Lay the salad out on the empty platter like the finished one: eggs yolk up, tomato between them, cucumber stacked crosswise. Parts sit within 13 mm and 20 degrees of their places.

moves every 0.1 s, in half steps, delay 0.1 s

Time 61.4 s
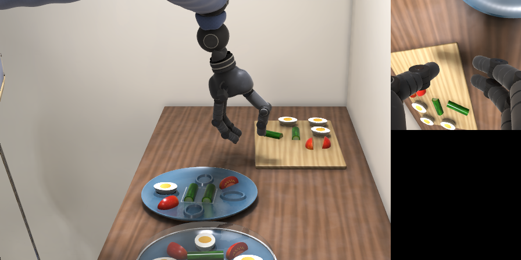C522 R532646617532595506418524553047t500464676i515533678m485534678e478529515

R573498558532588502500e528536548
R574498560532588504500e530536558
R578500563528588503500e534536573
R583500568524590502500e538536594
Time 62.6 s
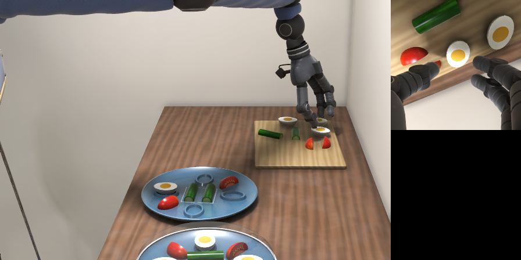C522 R582653656532594492560486579047t500464676i515533678m485534678e495547575

hold
hold
R498508502500500500500
R498516502500502500500
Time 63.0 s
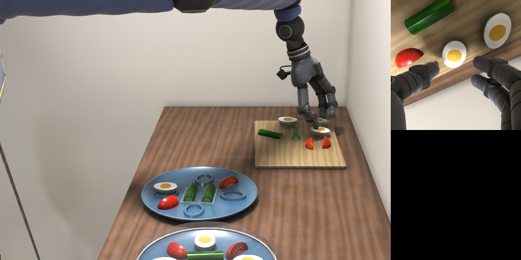C522 R583654656533594492560486579047t500464676i515533678m485534678e495548575

R498522502e502512513
R498522502
R498518502
R498512502
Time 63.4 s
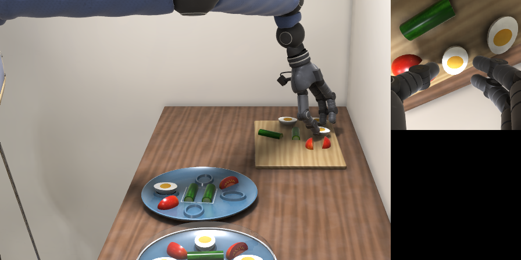C522 R583659656533594492561486578047t500464676i515533678m485534678e495550576

hold
hold
hold
R496498501t500505500i500496500m500494499
hold
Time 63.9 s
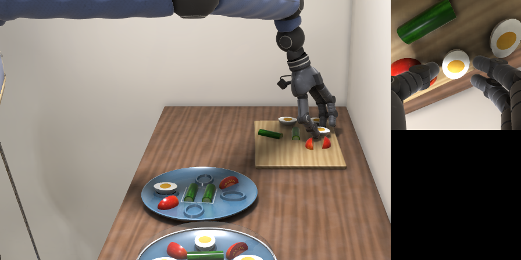C522 R583661656533594492561486578047t500464676i515533678m485534678e495551576

Rm500495500
Rt500505500i500496500m500496500
Ri500496500m500496500
Rt500504500m500495500
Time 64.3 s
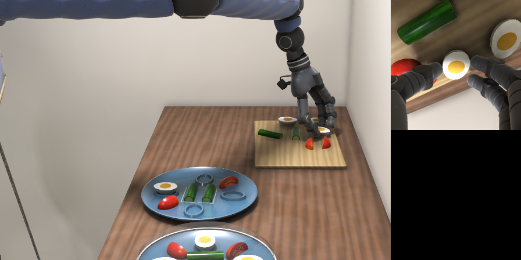C522 R583661656533594492561486578036t500470676i515529678m485528678e495551576

Rt500499500i500501500m500496500
Rm500496500
Rm500496500
Rm500496500
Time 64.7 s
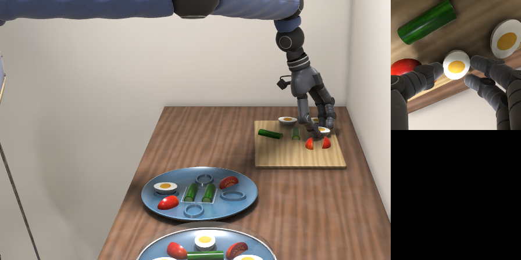C522 R583661656533594492561486578034t500470677i515530678m485523678e495551576

Rm500496500
Rm500496500
Rm500496500
Rm500496500
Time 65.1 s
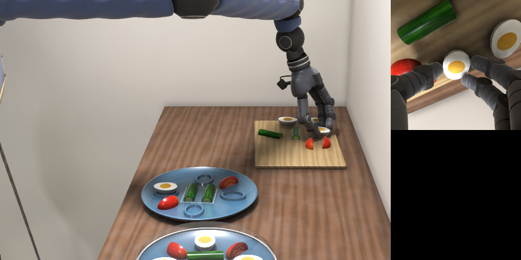C522 R583661656533594492561486578032t500470677i515530678m485519678e495551576

Rm500496500
Rm500495500
Rt500501500m500499500
Rt500503499i500498500m500498499
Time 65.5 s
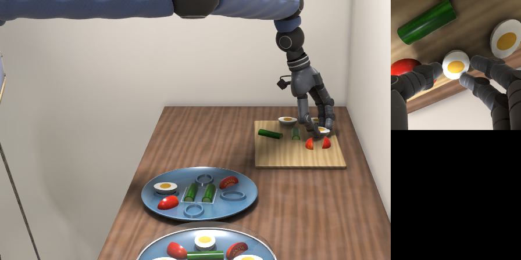C522 R583661656533594492561485578031t500469677i515530678m485516679e495551576

R498486502
R498464502t500503499
R485446483502498500500m500497499
R462442452506494499500
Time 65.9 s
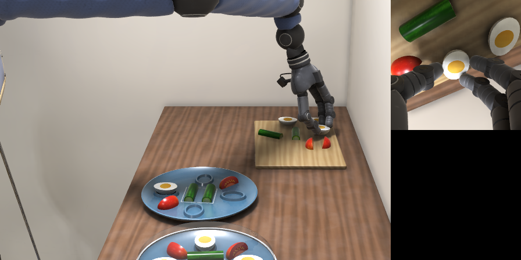C522 R582656656533594492560485578029t500470676i515529678m485516678e495547573

R444450425511490498500e485458367
R436468415513486498500e476444362
R434480415512484500500e466460360
R427490410508482501500e460486361
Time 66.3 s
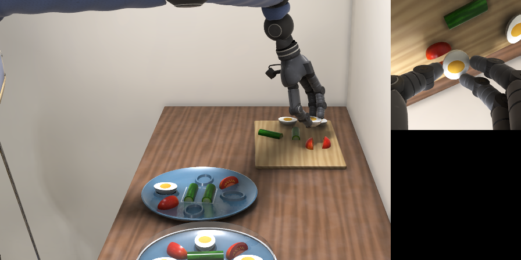C522 R571647640536593502553478582029t500470676i515529678m485516678e490537542

R424494405504482503500e455494368
R422496403495482503500
R421496400489480502500
R420496402487480502500
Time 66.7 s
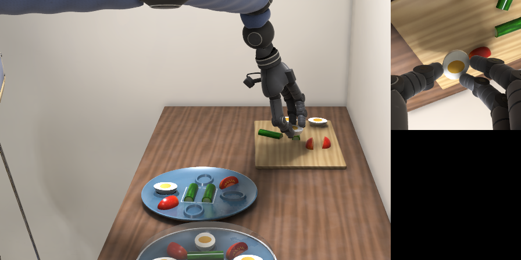C522 R554646619535593507541478589029t500470676i515529678m485516678e479535516

R421498400487480502500e448498407
R421502400489482504500e443498408
R422502401489482504500e439502410
R422504401493482503500e426508401
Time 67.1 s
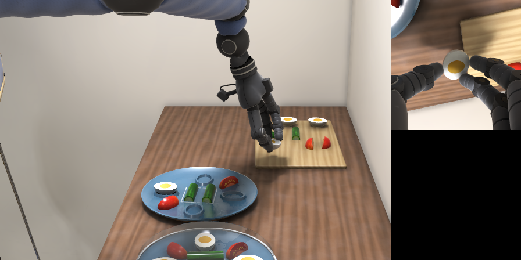C522 R538646596534594504528486595029t500470676i515529678m485516678e467534495

R422510403498484502500e412516393
R425516407502486500500e405528395
R434522417504488501500e404534403
R454530441504492501500e429526434
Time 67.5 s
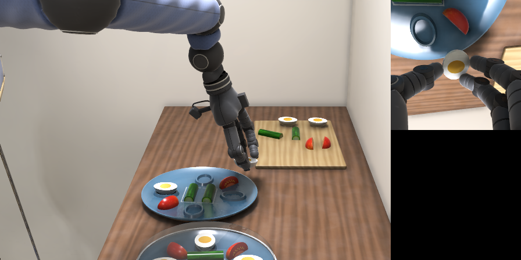C522 R521650575533594507516487598029t500470676i515529678m485516678e447538473

R471530468502496500500e461522467
R488514490
R496502499
hold
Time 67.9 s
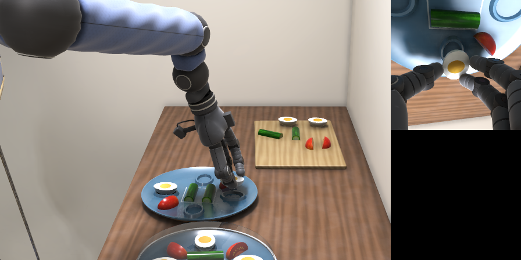C522 R517655568533594510513485598029t500470676i515529678m485516678e441541468

hold
R500506500
R504516499500502500500
R504524501
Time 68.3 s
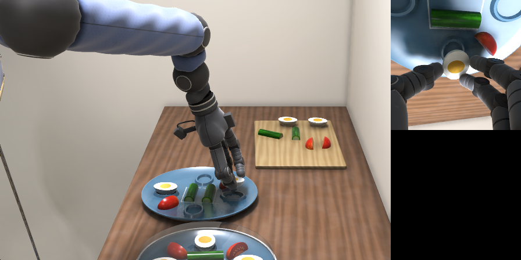C522 R517656568533594510514485598029t500470676i515529678m485516678e442542468

R502524502
R498518502
R496510501
hold
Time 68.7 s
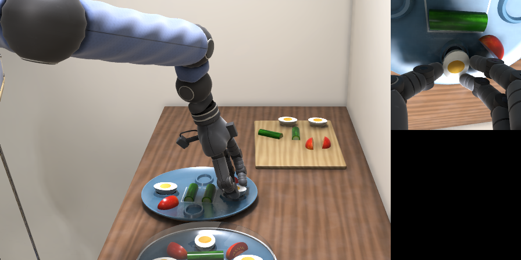C522 R518661568533594509514485598029t500471676i515529678m485516678e443544469

R498500502
hold
Rt500502500i500498499m500498499
R498496502
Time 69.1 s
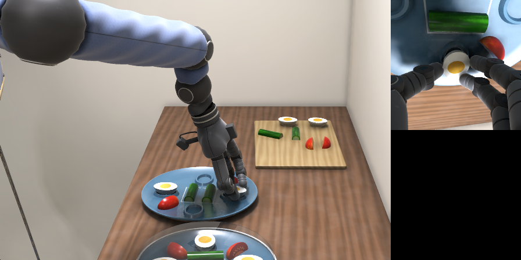C522 R518661568533594510514485598029t500471676i515529678m485516678e443544469

hold
R498498502
hold
R498496502
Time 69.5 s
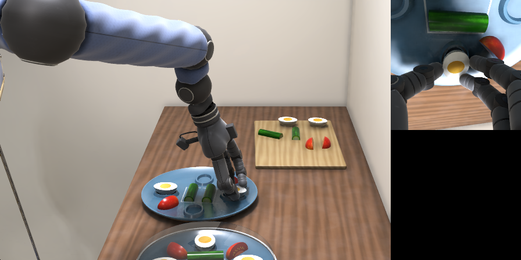C522 R518661568533594510514485598029t500470676i515528677m485516678e443544469

hold
hold
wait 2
R498498502t500501500i500499500m500499500
R498500502t500499500i500501500m500501500
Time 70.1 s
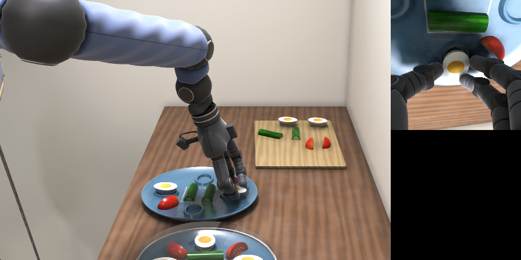C522 R518661568533594510514485598029t500470676i515528677m485516678e443544469

Rt500498500i500502500m500502500
Rt500497500i500503500m500503500
Rt500496500i500504500m500505500
Rt500494500i500507500m500512500
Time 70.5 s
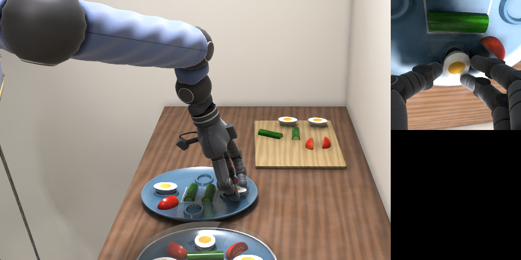C522 R518662568533594510514485598034t500468677i515531678m485518678e443544469

Rt500497500i500505500m500515500
Ri500502500
Ri500499500
hold
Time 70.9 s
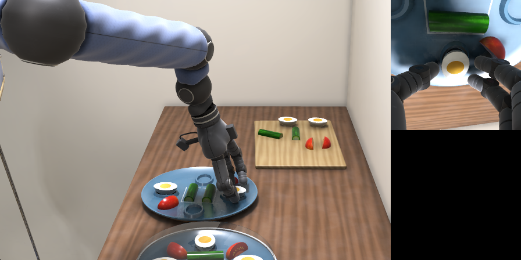C522 R518662568533594510514485598047t500464677i515536678m485532678e443544469

R498482502
R498460502
R512446524
R532444557496502499500
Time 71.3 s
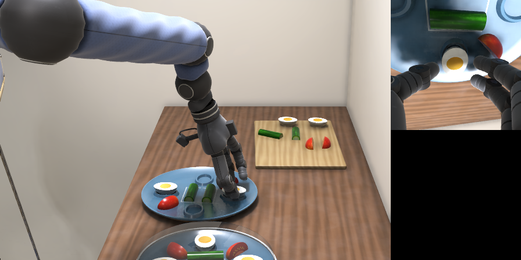C522 R518657569533594510514485598047t500464677i515535678m485534678e443542470

R551452587494506501500e588462585
R562468605492506501500
R566480608494506501500
R562486607498508500500
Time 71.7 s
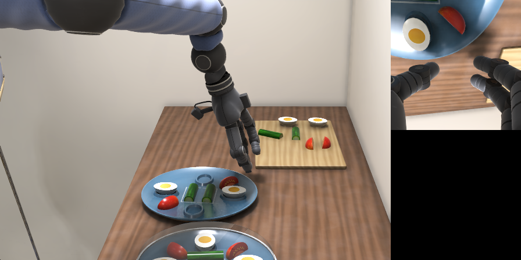C522 R530648588533594505518489598047t500464677i515535678m485534678e464535492

R562488605503508496500e569494600
R562492605507506497500e559498592
R564494609509506497500e553506591
R562498607509506497500e547516588
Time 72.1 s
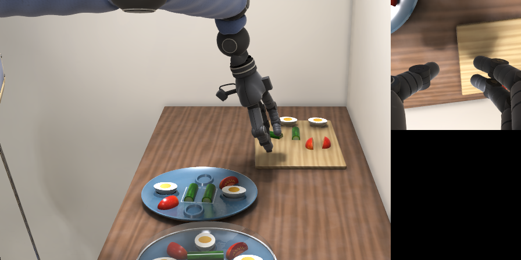C522 R545647611533594505523486596047t500464677i515535678m485534678e478534514

R564496607509506497500e543516589
R564496605509506497500e540516593
R564498607505506497500e538518602
R566498607503506496500e538516617
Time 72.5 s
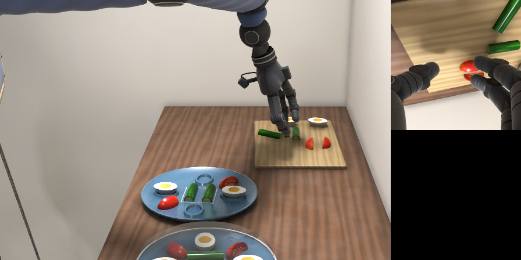C522 R559647635533594509528481594047t500464677i515535678m485534678e488536537

R562502605496508497500e534524628
R557504598492508499500e528526637
R554506593488506498500
R555508589488506498500
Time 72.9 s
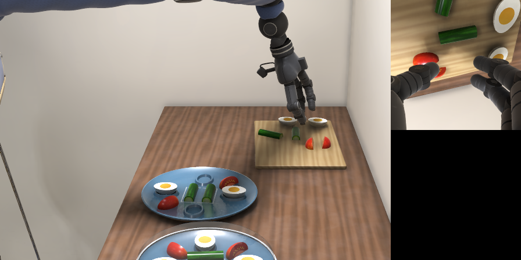C522 R573648658533594504534485593047t500464677i515535678m485534678e494539567

R548514584488506498500
R536522561492504497500
R522522538496502497500
R512514514
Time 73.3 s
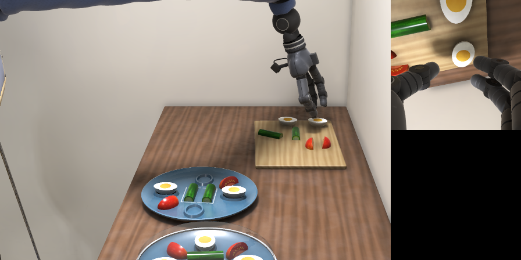C522 R583653674533594496537491592047t500464677i515535678m485534678e494544592

hold
hold
hold
R498506502
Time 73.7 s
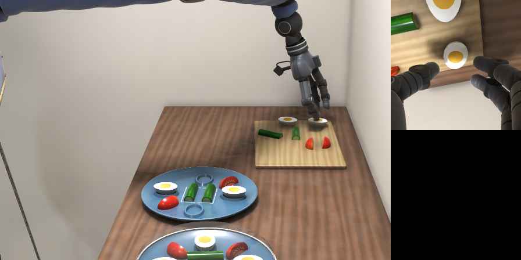C522 R584654675534594496537491592047t500464677i515535678m485534678e494545593

R498516502498502498500
R498524500
R498524500500502500500
R498518502
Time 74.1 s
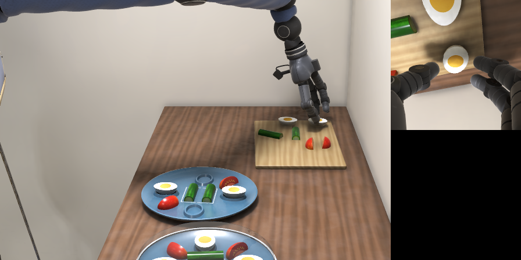C522 R584659675534594495538491592047t500464677i515535678m485534678e494548594

R498510502
R498504502
hold
hold
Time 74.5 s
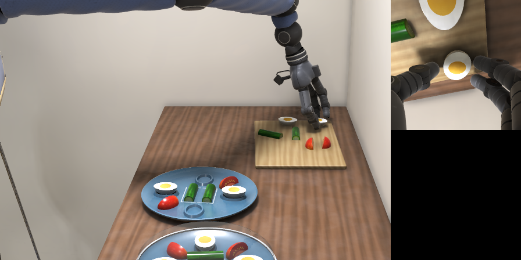C522 R584661675534594495538491592047t500464677i515535678m485534678e494549594

hold
Rt500505500i500496501m500495500
hold
Rt500505500i500496500m500495500
Rt500505500i500494500m500495500
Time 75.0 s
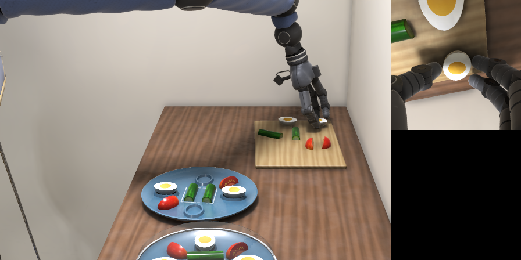C522 R584661675534594495538491592039t500469677i515531678m485530678e494549594

Rt500505500i500494500m500495500
Rt500505500m500495500
Rt500499500i500500499m500495500
Rm500495500
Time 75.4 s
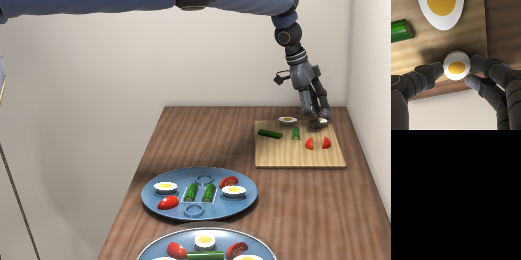C522 R584661675534594495538491592033t500471677i515529679m485524678e494549594

Ri500500499m500495500
Rm500495500
Rt500504499i500498500m500499500
Rt500505499m500500499
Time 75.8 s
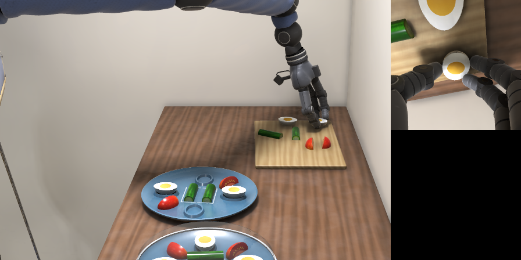C522 R584661675534594495538491592033t500469677i515529678m485521679e494549594

R496484501i500497500m500500499
R496462501m500498499e499480506
R482448485500492500500
R455448457502480502500i500496499
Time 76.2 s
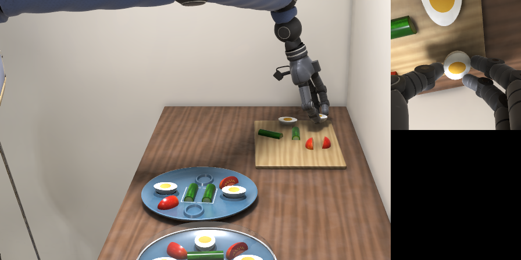C522 R583655674534594495536491593031t500472677i515530678m485521678e494544590

R437454434504472503500e501456372
R428470424504464501500e493460359
R422482423504460501500e485470357
R415490420498452500500e478478362
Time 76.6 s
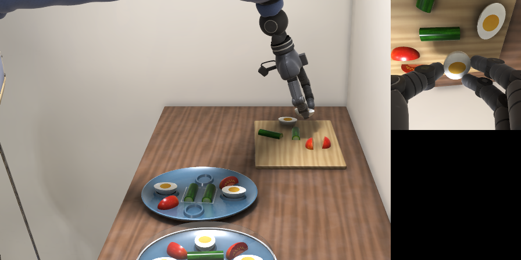C522 R568648658535594507511489599030t500472677i515530678m485520678e493534559

R408492412488442498500e472476373
R405492410480436496500e468472386
R403496407474434497500e467468404
R403498407472432497500e465468414
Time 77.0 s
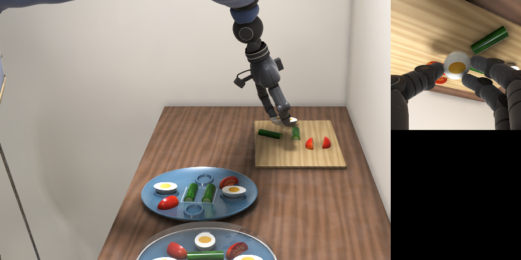C522 R548647638534593510465502594030t500472677i515530678m485520678e486527534

R405498408472432497500e462472416
R405500406473432501500e459480413
R403502405477434506500e452486406
R412504413490440512500e442500394
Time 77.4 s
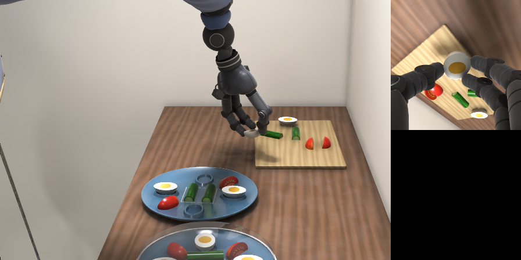C522 R528647617531595509424518563030t500472677i515530678m485520678e476521514

R424504423504448521500
R430506426511452526500
R430512426518456526500
R428518426524460525500e416542391
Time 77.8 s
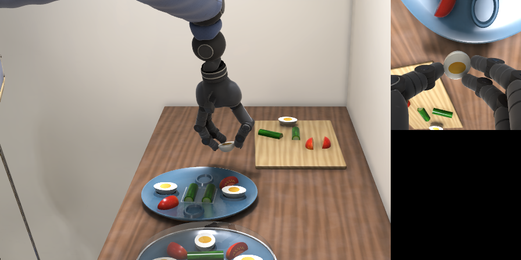C522 R512649601510597524405502531030t500472677i515530678m485520678e460526489

R440524438521470518500
R459528458511480508500
R475522481504490503500
hold
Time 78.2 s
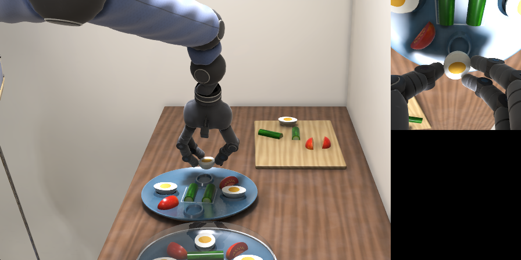C522 R502655591497594534401492515030t500472677i515529678m485520678e450532477

R498498500
hold
hold
hold
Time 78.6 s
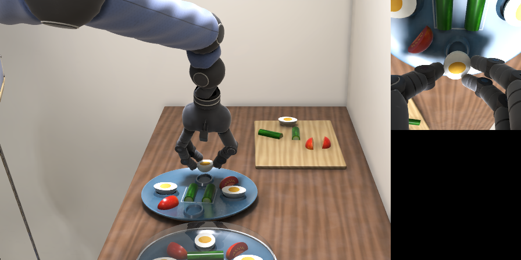C522 R502655591497594534402492515030t500472677i515529678m485520678e450532476

R495500507500498500500
R492504513
R494510511
R497516504
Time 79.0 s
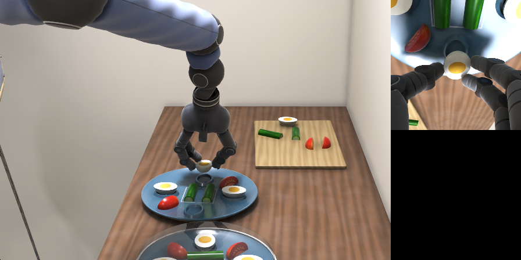C522 R501657593497594534401492514030t500472677i515529678m485520678e451533478

R498522500
R498524500
R498518500
R498510502
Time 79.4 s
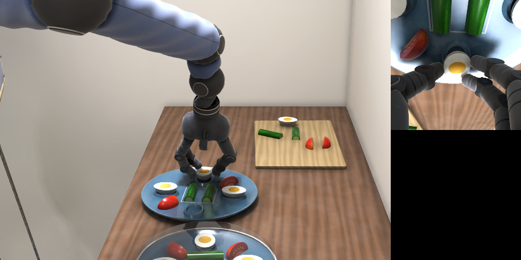C522 R501662592497594534401491514030t500472677i515529678m485520678e452536478

hold
R498502502
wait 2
R498498502
hold
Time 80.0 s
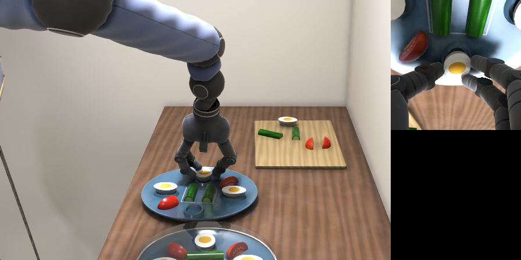C522 R501662592497594534401492514030t500472676i515529678m485520677e452536478

hold
R498498502
R498496502
hold
R498498502
hold
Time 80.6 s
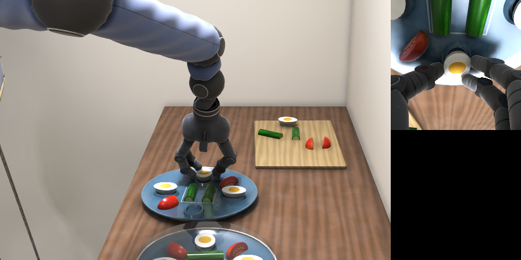C522 R501662592497594534401492514030t500472677i515529678m485520677e452536478

Rt500502500i500497499
R498500502t500501500i500499500
R498502502t500499500i500501500m500501500
Rt500498500i500503500m500503500
R498502502t500496500i500504500m500504500
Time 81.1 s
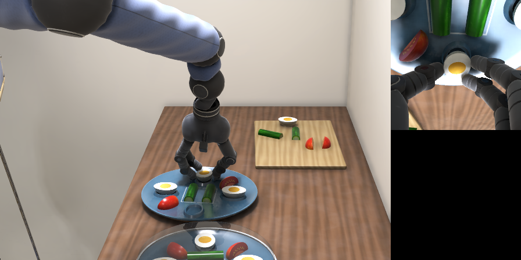C522 R501662592497594534401491514031t500471677i515530678m485520677e452536478

Rt500495500i500505500m500506500
Rt500495500i500505500m500512501
Rt500495500i500501500
Rt500496500
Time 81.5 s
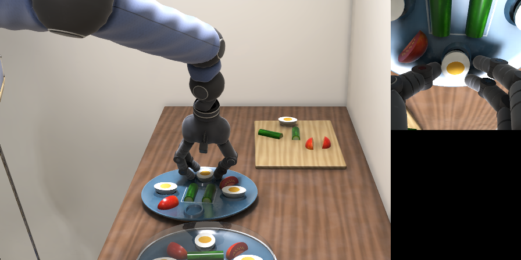C522 R501663592497594534401492514043t500466677i515536678m485529678e452536478

Rt500497500
R498492502
R498468502
R504444511497496495500t500501500
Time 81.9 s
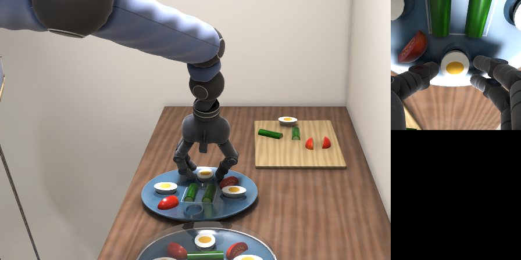C522 R501661592497594534401492514048t500463677i515535678m485533678e451535478

R526436545485486481500
R550442582472478466500e579470590
R563462603463470457500e599504616
R566478608462462452500e600532630
